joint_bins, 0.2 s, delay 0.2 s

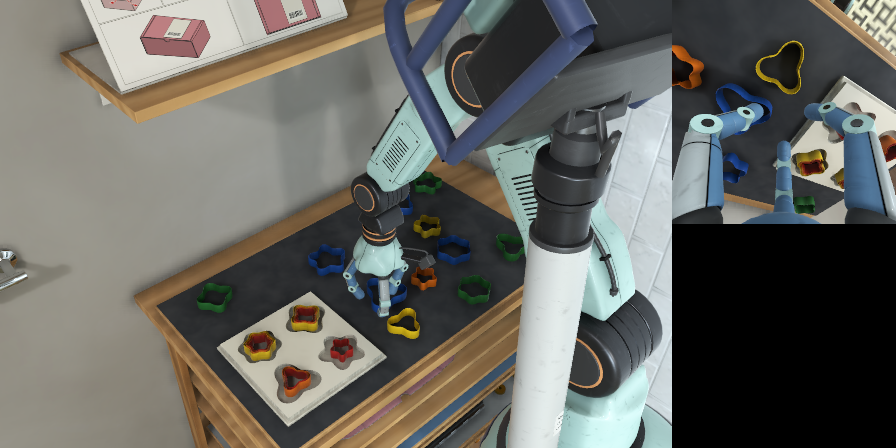R joints -2 23 123 0 29 -87, 402 11 937, 0 0 -100, 2 100 0, 55, tips 0 -35 147, 30 18 146, -31 18 147. Torso joints 312. Base. Camera -254 628 1823, 62 -49 -62, -64 -77 -3

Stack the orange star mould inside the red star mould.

149 134 119 134 133 124 99 128 128 128 128 128 128 128 128 128 128 128 128 128
